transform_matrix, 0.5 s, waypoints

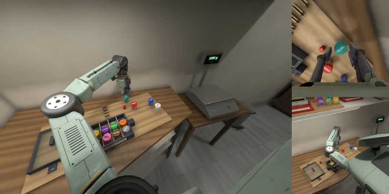R 807 -153 903, 0 0 -100, 74 -67 0, 50. Base. Camera 233 -38 1354, 69 -34 -64, -44 -90 0
matrix: 0.674 0.739 -0.001 0.807 0.739 -0.674 0.002 -0.153 0.001 -0.003 -1.000 0.903; gripper: 0.050
base: 0.000 0.000 0.000

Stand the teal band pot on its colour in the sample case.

matrix: 0.674 0.739 0.000 0.808 0.739 -0.674 0.002 -0.153 0.001 -0.002 -1.000 0.897; gripper: 0.035
